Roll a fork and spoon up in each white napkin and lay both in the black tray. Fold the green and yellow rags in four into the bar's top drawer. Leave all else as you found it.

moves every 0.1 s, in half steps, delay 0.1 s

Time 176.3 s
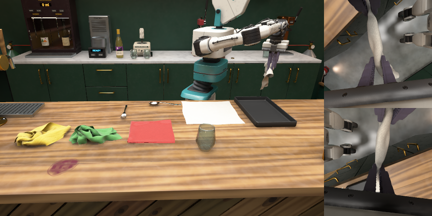C524 R668599610500600500587500451008e613539560 L685599638499600500414500550019e695539713

B502500487
B502500488
B502500490
B501500493
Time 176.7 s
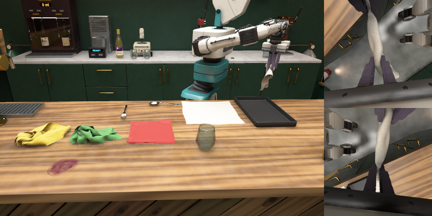C524 R666599606500600500585500448008e610539558 L684599633499600500416500554019e698539708

B501500495
hold
B500500498
B500500497
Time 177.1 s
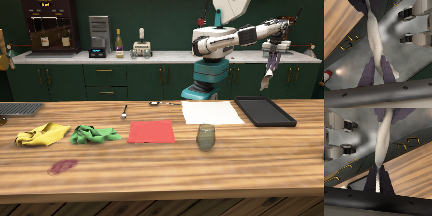C524 R666599605500600500585500447008e608539557 L684599632499600500416500555019e699539706

B501500495
B502499493
B502499490
B502500488
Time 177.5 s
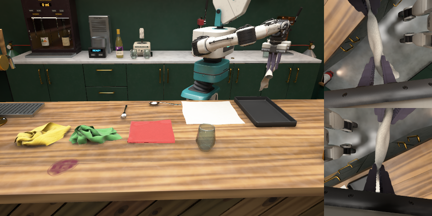C524 R665599603500600500584500445008e607539557 L683599630499600499417500556019e699539704

B502501486
B503500485
B503500485
B503500484
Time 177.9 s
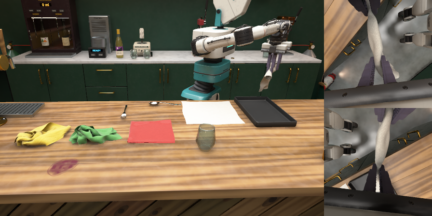C524 R663599599500600500581500442008e603539555 L682599625499600500420500560019e701539698

B503500483
B503500484
B503500485
B503500486
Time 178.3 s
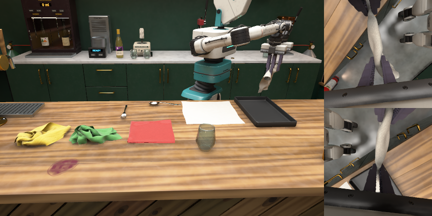C524 R660599594500600500578500438008e598539554 L681599619499600500423500564019e704539691

B502500487
B502500489
B502500492
B501500494
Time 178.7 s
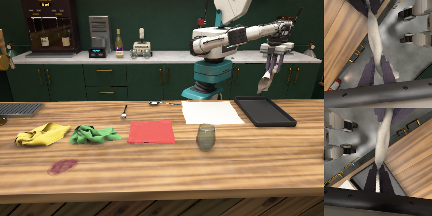C524 R658599590500600500576500435008e594539552 L680598615499600500425500567019e705539686

B500500496
hold
B501500497
B502500492
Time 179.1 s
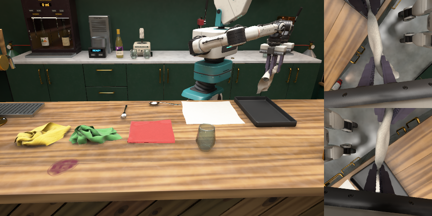C524 R657599590500600500575500434008e593539552 L679598614499600500426500567019e706539684

B502500488
B502500488
B502500490
hold
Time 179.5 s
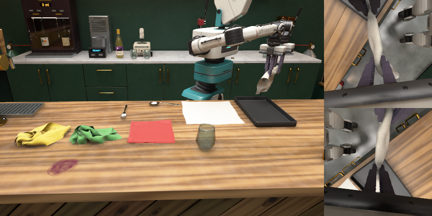C524 R655599587500600500573500432008e590539551 L678599610499600500428500570019e707539680

hold
hold
hold
hold
